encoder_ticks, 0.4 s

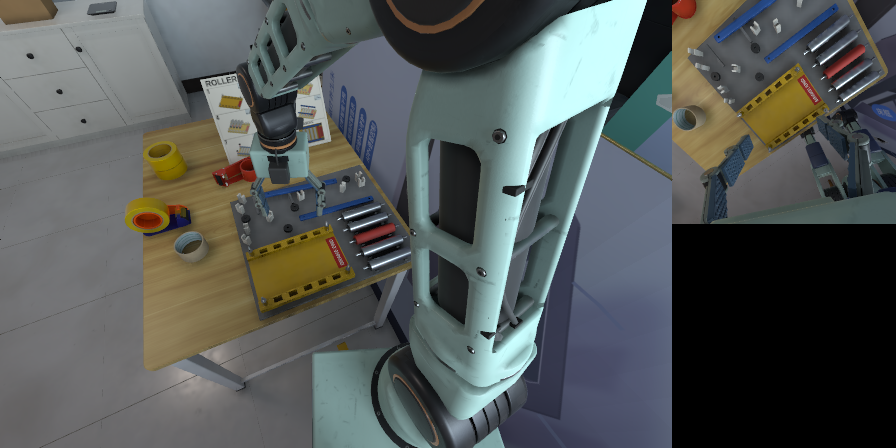R joints -25 15 5 113 -1 52 33, 396 207 254, 0 0 -100, -4 -100 0, 108. Torso joints 327. Camera -7 130 734, 59 -3 -80, -6 -100 0
1760,2214,2101,3336,2032,2643,2426,108,327

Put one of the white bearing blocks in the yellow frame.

1731,2393,2080,3200,2029,2597,2534,39,327
